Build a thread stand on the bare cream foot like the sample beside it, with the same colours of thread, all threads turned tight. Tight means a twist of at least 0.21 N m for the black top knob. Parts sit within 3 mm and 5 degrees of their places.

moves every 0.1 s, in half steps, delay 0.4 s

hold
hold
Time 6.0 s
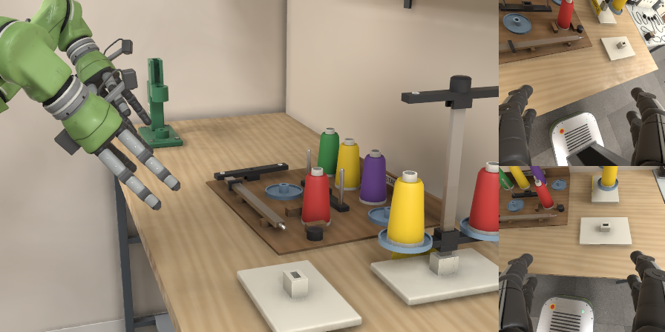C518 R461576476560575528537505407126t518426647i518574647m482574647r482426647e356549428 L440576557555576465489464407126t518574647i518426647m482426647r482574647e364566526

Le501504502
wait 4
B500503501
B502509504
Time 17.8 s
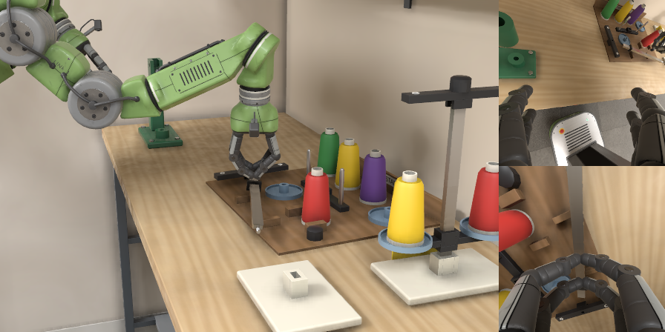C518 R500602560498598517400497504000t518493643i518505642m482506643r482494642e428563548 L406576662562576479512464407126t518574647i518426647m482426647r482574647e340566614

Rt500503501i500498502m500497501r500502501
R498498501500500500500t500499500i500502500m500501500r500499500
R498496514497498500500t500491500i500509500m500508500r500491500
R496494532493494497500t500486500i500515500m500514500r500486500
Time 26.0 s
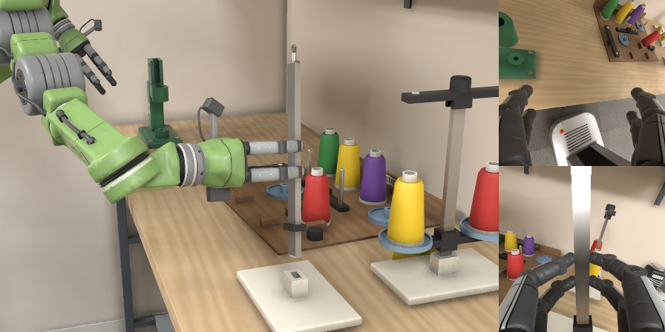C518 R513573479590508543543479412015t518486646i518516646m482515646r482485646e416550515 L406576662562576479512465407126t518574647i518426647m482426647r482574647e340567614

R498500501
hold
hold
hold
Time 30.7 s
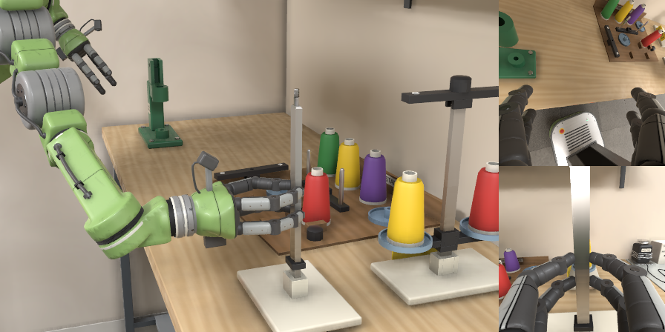C518 R513587475596497527527499404015t518485646i518516646m482516647r482485646e415556517 L406576662562576479512465407126t518574647i518426647m482426647r482574647e340567614

R497506502
R497508502
hold
R500504503
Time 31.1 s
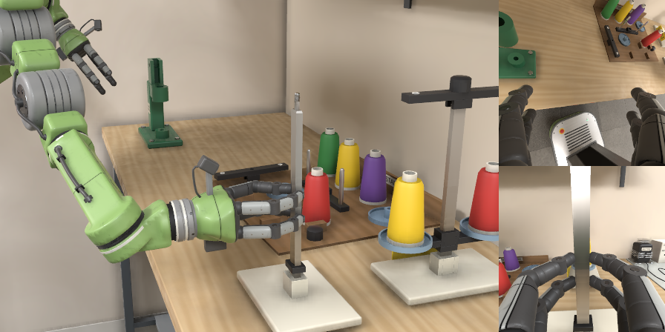C518 R513588475596497527527499404015t518485646i518516646m482516647r482485646e415556517 L406576662562576479512465407126t518574647i518426647m482426647r482574647e340567614

R500502503
hold
R498502501
R496500501
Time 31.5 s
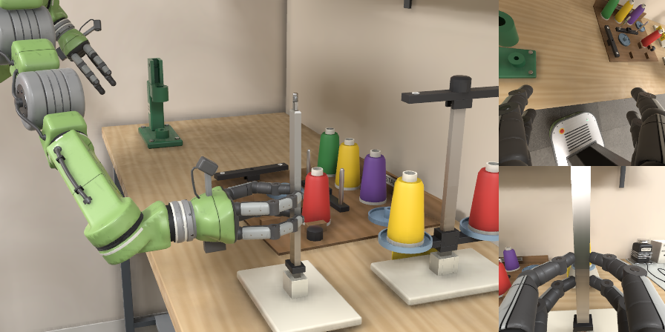C518 R513588475596496527527499404015t519486646i518516646m482516647r482485646e415556516 L406576662562576479512464407126t518574647i518426647m482426647r482574647e340566614

hold
R495498504
R497496507
R498500504
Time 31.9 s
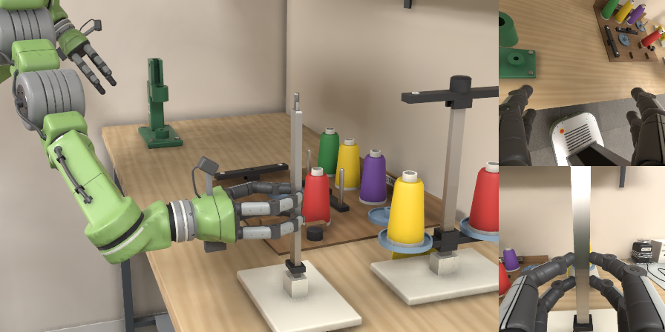C518 R513588475596496527527499404015t519486646i518516646m482516647r482485646e415556516 L406576662562576479512465407126t518574647i518426647m482426647r482574647e340567614

R498502501i500481492m500479490r500518492
hold
R497502502
hold
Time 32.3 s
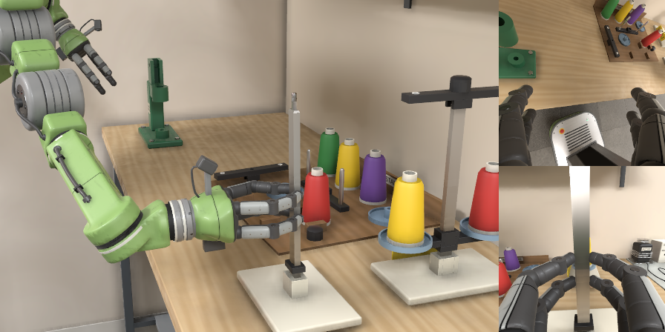C518 R513588476596497527527499404015t518485646i518516646m482516647r482485646e415557517 L406576662562576479512465407126t518574647i518426647m482426647r482574647e340567614

R500500503
R502500503
hold
R501498502
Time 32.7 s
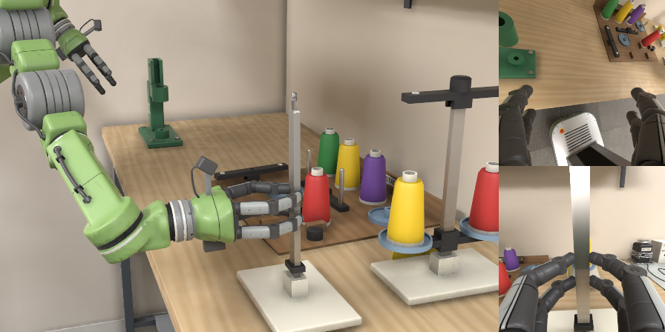C518 R513588475596496527527499404015t518485646i518516646m482516647r482485646e415557517 L406576662562576479512465407126t518574647i518426647m482426647r482574647e340567614

R500498500
R499498498
R498496497
hold
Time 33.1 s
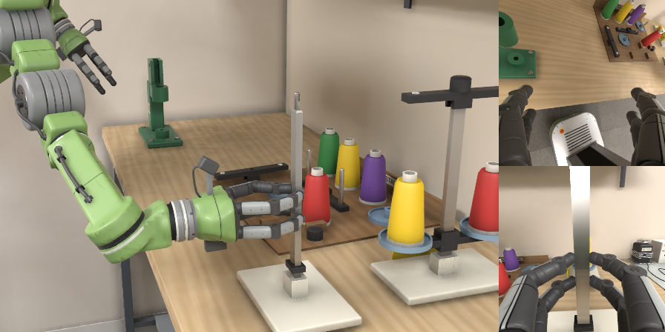C518 R513588476596497527527499404015t518485646i518516646m482516646r482485646e415557517 L406576662562576479512465407126t518574647i518426647m482426647r482574647e340567614

R498500501
R498502501
hold
R497502502
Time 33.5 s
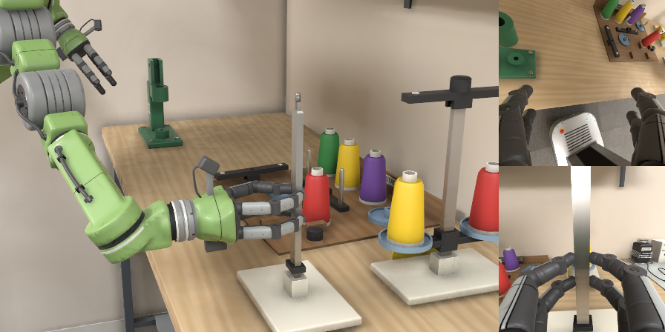C518 R513588475596497527527499404015t518486646i518516646m482515646r482485646e415556516 L406576662562576479512465407126t518574647i518426647m482426647r482574647e340567614

hold
R496500498
hold
R496498501
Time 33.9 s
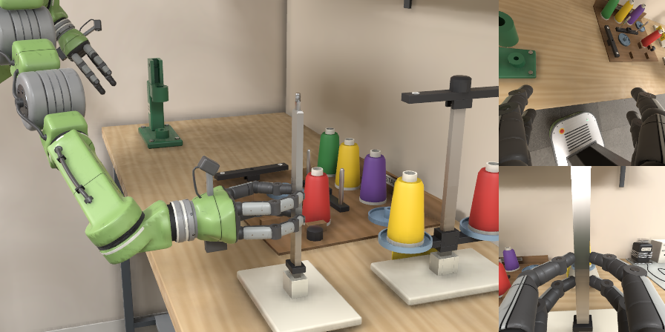C518 R513588475596497527527499404015t519485646i518516646m482515646r482485646e416556516 L406576662562576479512465407126t518574647i518426647m482426647r482574647e340566614

R494496502
R494498502
R496496501
R494496502
R495498504
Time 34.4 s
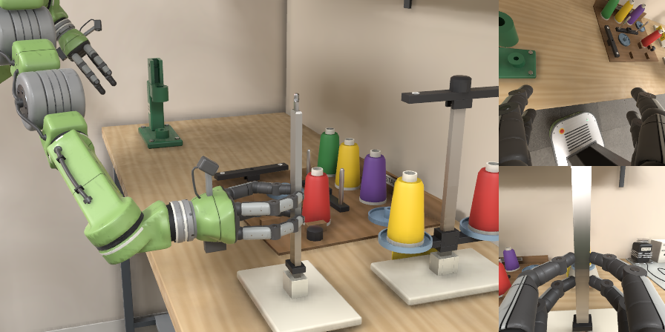C518 R513588475596497527527499404015t519486646i518516646m482515646r482485646e415556516 L406576662562576479512465407126t518574647i518426647m482426647r482574647e340567614

R497500502
R497504502
R496506501
hold
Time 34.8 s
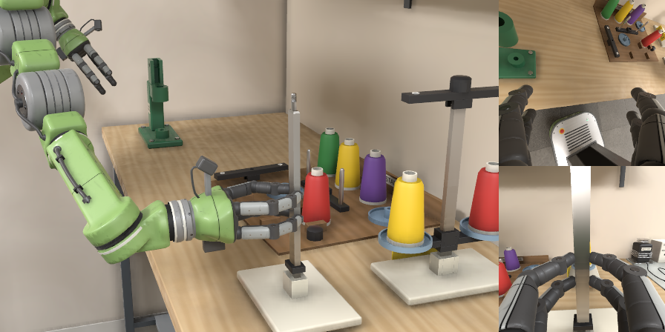C518 R512588475596497527527499404015t518486646i518516646m482515646r482485646e415557517 L406576662562576479512465407126t518574647i518426647m482426647r482574647e340567614

hold
R499502506
hold
hold
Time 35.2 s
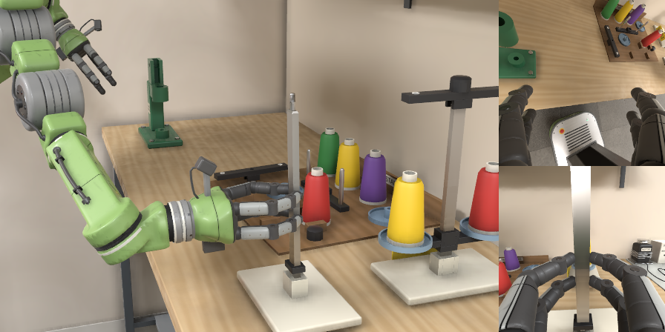C518 R512588475596496527527499404015t519486646i518516646m482515646r482485646e415557516 L406576662562576479512464407126t518574647i518426647m482426647r482574647e340566614

R496500505
R497500507
R500500507
R502496506
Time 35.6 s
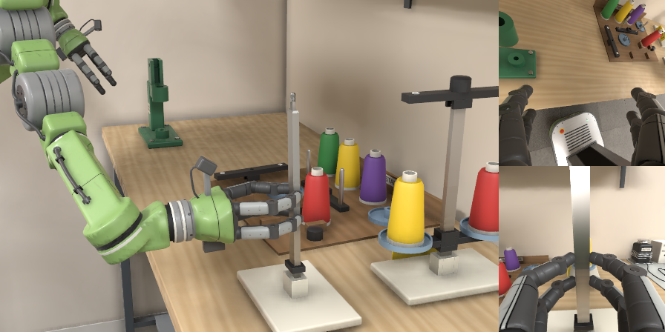C518 R512588475596496527527499404015t519486646i518516646m482516646r482485646e415557517 L406576662562576479512465407126t518574647i518426647m482426647r482574647e340567614

R501498504
R500498500
R502496499
R501498502
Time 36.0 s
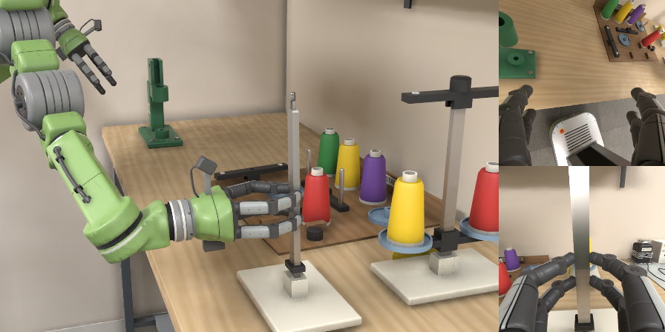C518 R512588476596496527527499404015t518485646i518516646m482516646r482486646e415557517 L406576662562576479512465407126t518574647i518426647m482426647r482574647e340567614

R498500501
R498502501
R498504501
hold
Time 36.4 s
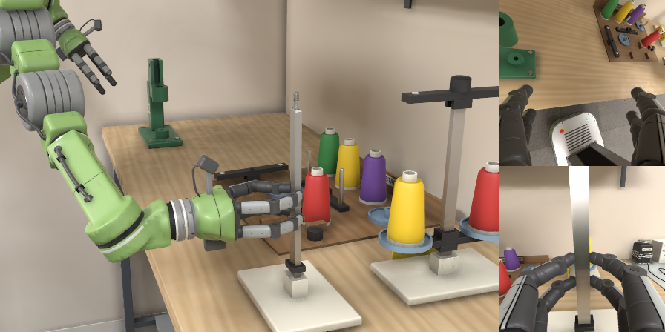C518 R513588476596497527527499404015t518486646i518516646m482516646r482486646e415557517 L406576662562576479512465407126t518574647i518426647m482426647r482574647e340567614

hold
R500500503
R501500502
R502500499
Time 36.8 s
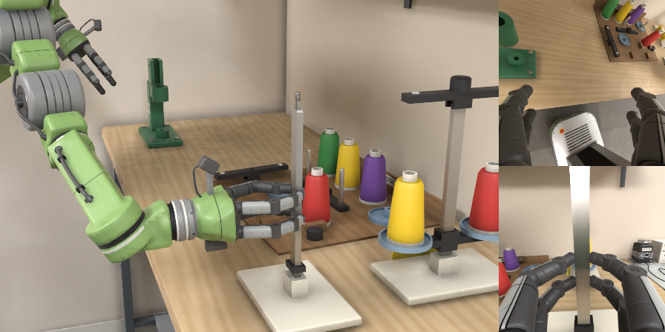C518 R513588476596497527527499404015t518486646i518516646m482516646r482486646e415557517 L406576662562576479512465407126t518574647i518426647m482426647r482574647e340566614

R500498497
hold
R498498501
R497496500
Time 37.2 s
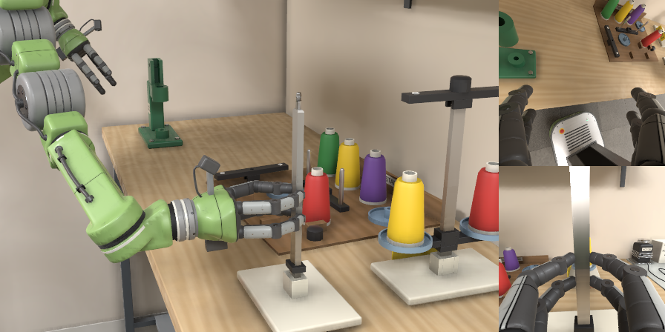C518 R513588476596497527527499404015t518486646i518516646m482516646r482485646e415557517 L406576662562576479512465407126t518574647i518426647m482426647r482574647e340567614

R498496497
R499500498
R500502500
hold
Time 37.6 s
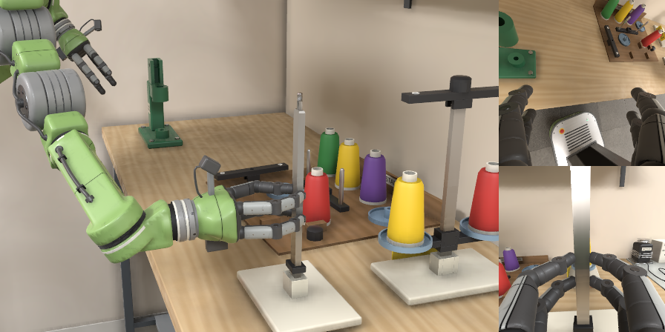C518 R513588475596497527527499404015t518486646i518516646m482516646r482485646e415557517 L406576662562576479512465407126t518574647i518426647m482426647r482574647e340567614

R497502502
hold
R497500502
R497500500
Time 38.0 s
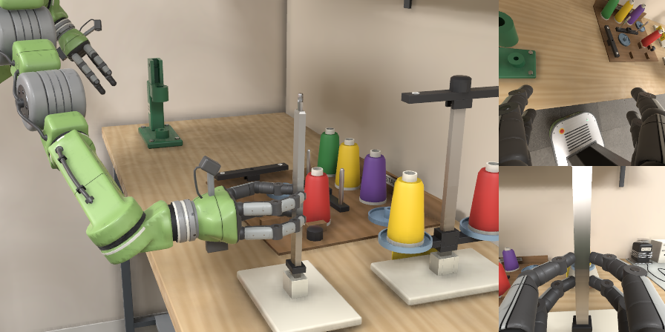C518 R514588475596497527527499404015t519486646i518516646m482515646r482485646e416556516 L406576662562576479512465407126t518574647i518426647m482426647r482574647e340567614

hold
R496498498
R494498499
hold
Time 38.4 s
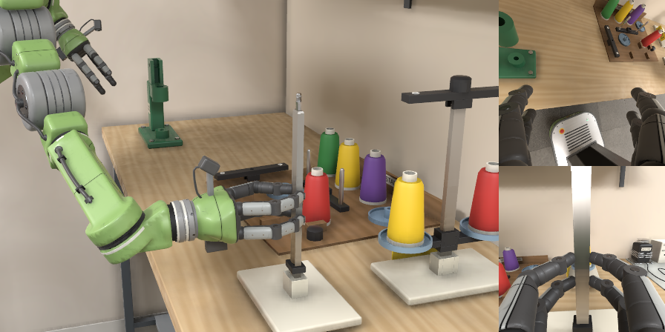C518 R513588475596497527527499404015t519486646i518516646m482515646r482485646e416557516 L406576662562576479512465407126t518574647i518426647m482426647r482574647e340567614

R493496500
hold
R497500500
R498502501
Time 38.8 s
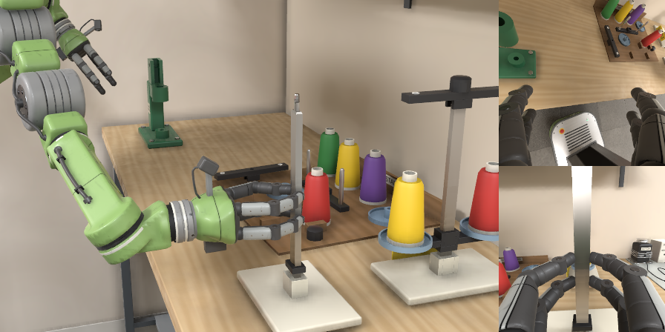C518 R513588475596497527527500404015t519486646i518516646m482515646r482485646e415556516 L406576662562576479512465407126t518574647i518426647m482426647r482574647e340567614

hold
R496502501t500513495i501480492m501480492r501519492
R497504500
R497502502
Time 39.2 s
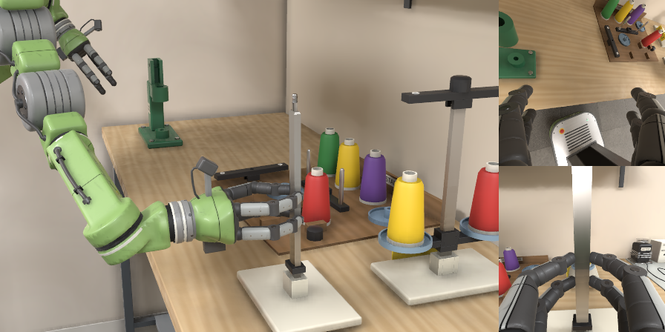C518 R513588474596496527527499404015t519486646i518516646m482515646r482485646e415557516 L406576662562576479512465407126t518574647i518426647m482426647r482574647e340567614

R495500504
hold
R494498502
R495498504
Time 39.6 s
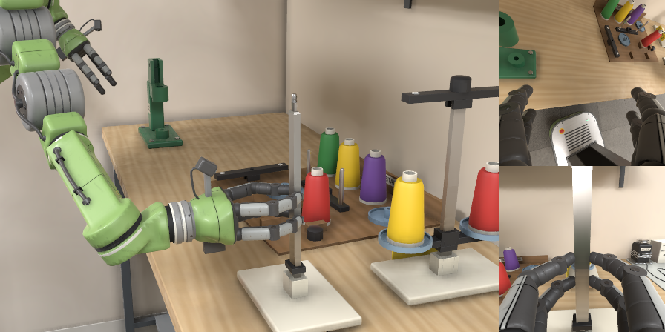C518 R513588474596496527527499404015t519486646i518516646m482515646r482485646e415557516 L406576662562576479512465407126t518574647i518426647m482426647r482574647e340567614

hold
R496496505
hold
R495500504i501480492m501479490r501518492
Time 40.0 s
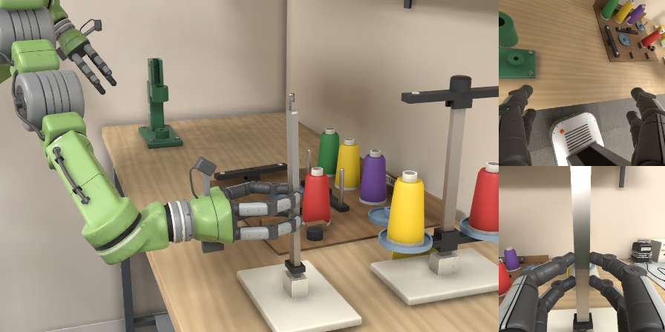C518 R512588475596496527527499404015t519486646i518516646m482516647r482485646e415557516 L406576662562576479512465407126t518574647i518426647m482426647r482574647e340567614

R496502501
hold
R496504501
R497504500
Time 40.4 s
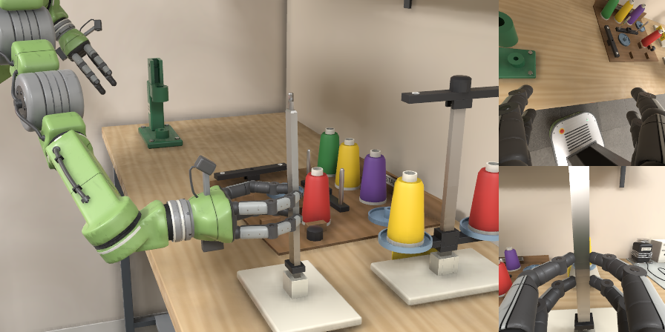C518 R512588475596497527527499404015t519485646i518516646m482516647r482485646e414557517 L406576662562576479512465407126t518574647i518426647m482426647r482574647e340567614

R497502502
R496500505
hold
R499498506
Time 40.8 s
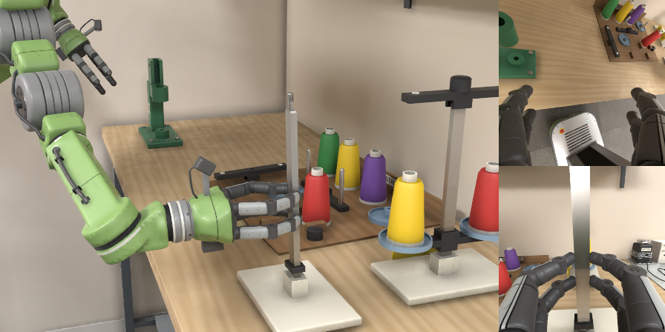C518 R512588475596496527527499404015t519486646i518516646m482516647r482485646e415557517 L406576662562576479512465407126t518574647i518426647m482426647r482574647e340567614

R499498506
hold
R501496504
hold
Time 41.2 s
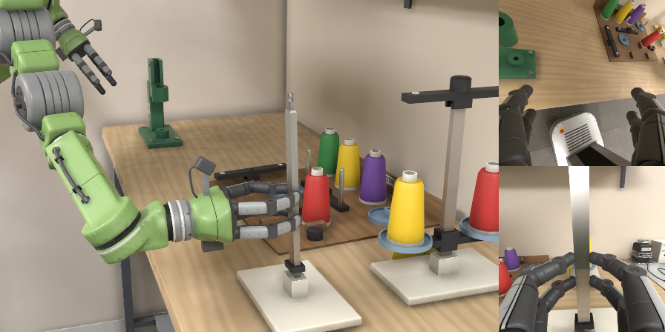C518 R512588476596496527527499404015t519485646i518516646m482516647r482485646e414557517 L406576662562576479512465407126t518574647i518426647m482426647r482574647e340567614

R500500503
R500502503
R500506503
R497506502
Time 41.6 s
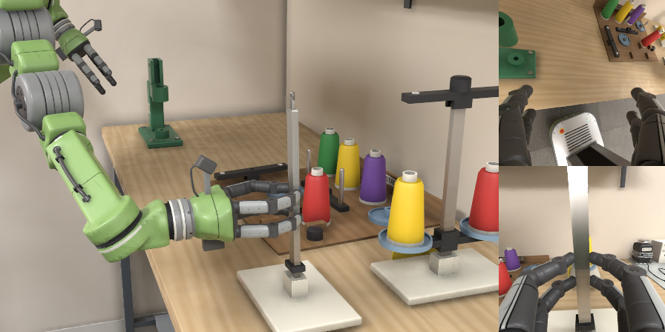C518 R512588476596497527527499404015t518485647i518516646m482516647r482486646e414557518 L406576662562576479512465407126t518574647i518426647m482426647r482574647e340567614

hold
R500502503
R504500505
R502502503
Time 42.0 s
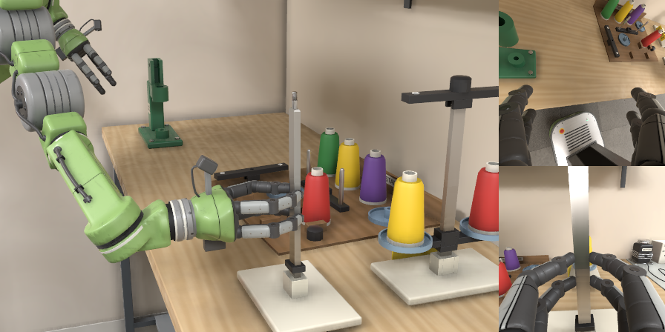C518 R513588476596496527527498404015t519485647i518516646m482516647r482486646e415557518 L406576662562576479512464407126t518574647i518426647m482426647r482574647e340566614

R501500502
R501498502
R500498503
R501496502
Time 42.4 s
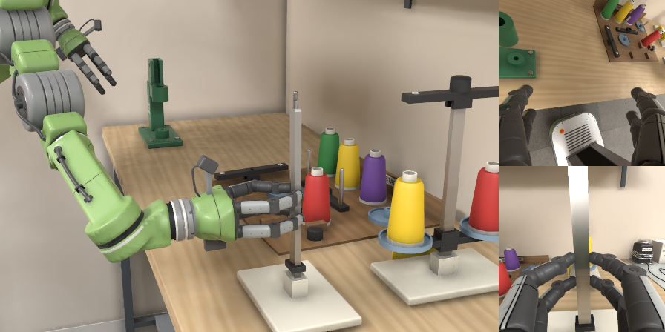C518 R513588476596497527527499404015t519485647i518516646m482516647r482486646e415557518 L406576662562576479512465407126t518574647i518426647m482426647r482574647e340567614

R502498499
R500500500
R497502502
hold
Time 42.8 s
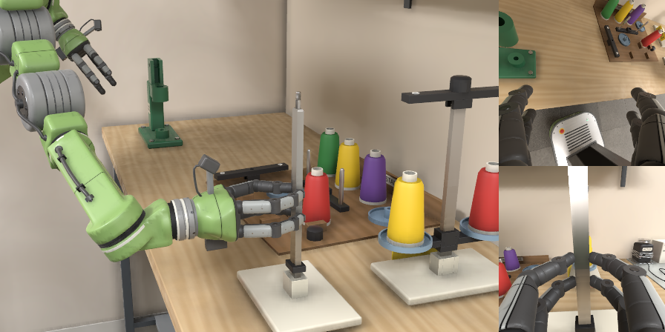C518 R513588476596497527527499404015t519485647i518516646m482516647r482486646e415557518 L406576662562576479512465407126t518574647i518426647m482426647r482574647e340567614

hold
R500504503
R501500502
R503500500
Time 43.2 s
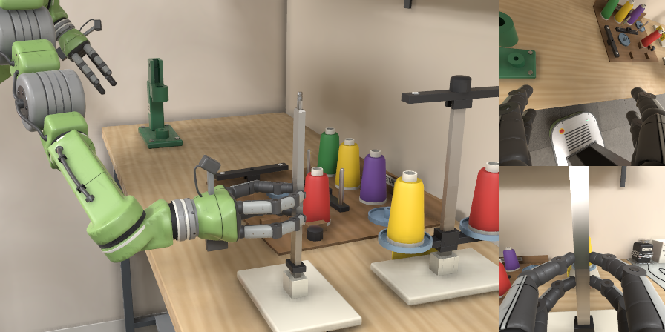C518 R513588476596497527527499404015t519485647i518516646m482516646r482485646e415557517 L406576662562576479512465407126t518574647i518426647m482426647r482574647e340567614

R500500500
R500498500
R499498498
hold
R500496497
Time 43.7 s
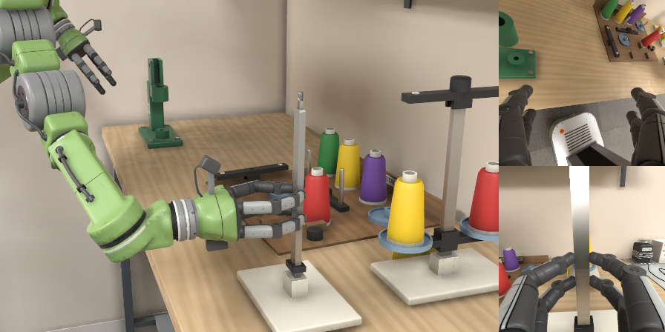C518 R514588476596497527527499404015t519485647i518516646m482516646r482485646e415557517 L406576662562576479512465407126t518574647i518426647m482426647r482574647e340567614

hold
R497500500
R498502501
R498502501
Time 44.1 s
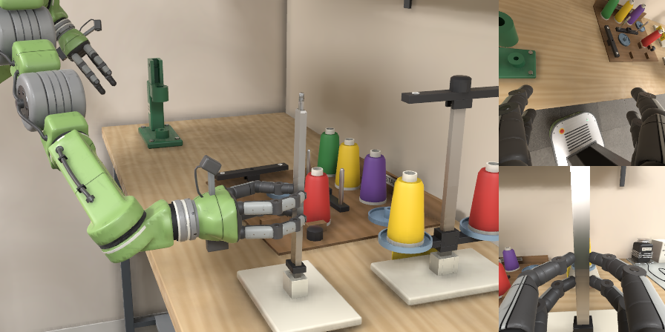C518 R514588475596497527527499404015t519485647i518516646m482515646r482485646e415557517 L406576662562576479512465407126t518574647i518426647m482426647r482574647e340567614

R497502502
hold
R500500500
R500500497
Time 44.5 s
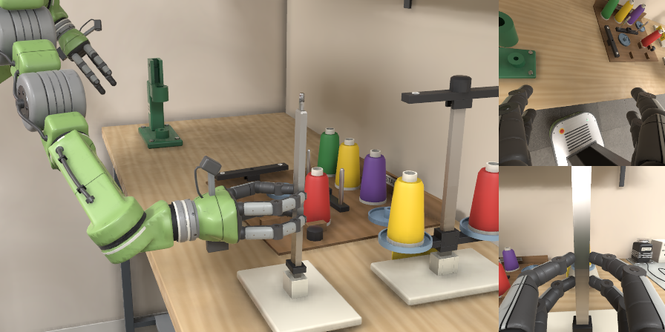C518 R514588475596497527527499404015t519485647i518516646m482515646r482485646e416557516 L406576662562576479512465407126t518574647i518426647m482426647r482574647e340566614

R499498498t499514494i501480491m501480491r501519492
R494496499
R496498501i501480491m501481491r501519492
R496498498i501480491m501481491r501519492
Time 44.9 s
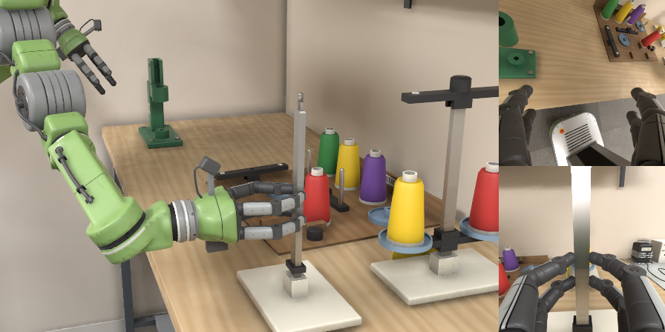C518 R514588475596497527527499404015t519485647i518516646m482515646r482485646e416557516 L406576662562576479512465407126t518574647i518426647m482426647r482574647e340567614

R496496498i501480491m501481491r501519492
R496498498i501480492m501481492r501519492
R497500500i501480492m501481492r501519492
R498502501
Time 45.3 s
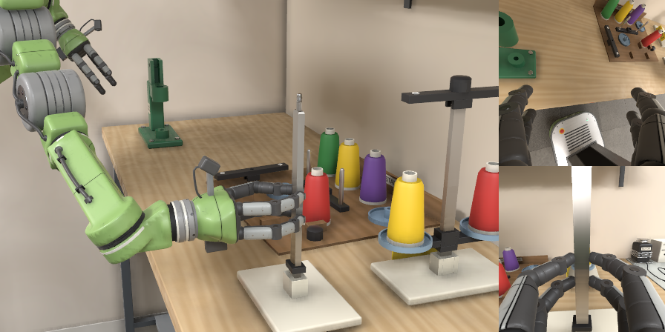C518 R513588475596497527527500404015t518485647i518516646m482515646r482485646e415557516 L406576662562576479512465407126t518574647i518426647m482426647r482574647e340567614

Ri501480491m501481492r501519492
R497504500
hold
R496500501
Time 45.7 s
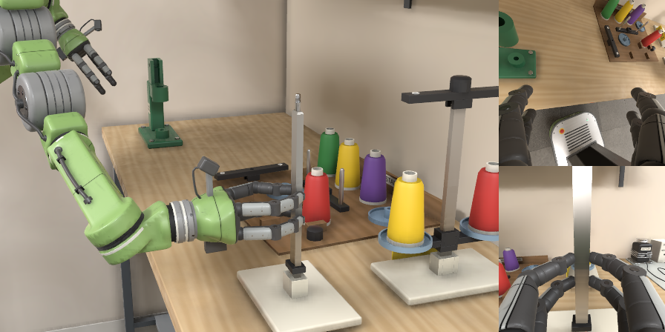C518 R513588474596497527527500404015t518485646i518516646m482515646r482484646e416557516 L406576662562576479512465407126t518574647i518426647m482426647r482574647e340567614

hold
hold
R496498501
R494498502
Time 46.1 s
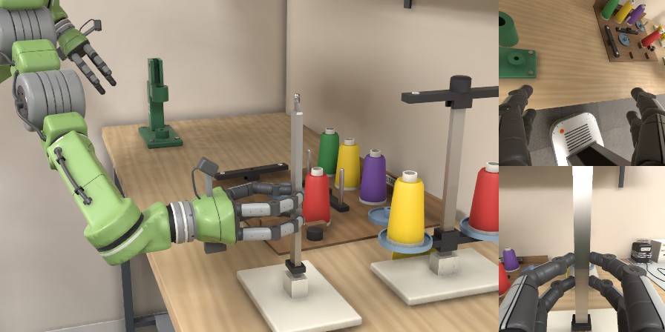C518 R513588474596496527527499404015t518485646i518516646m482515646r482484646e416557516 L406576662562576479512464407126t518574647i518426647m482426647r482574647e340566614

R494498502
R494496502
hold
R496500501
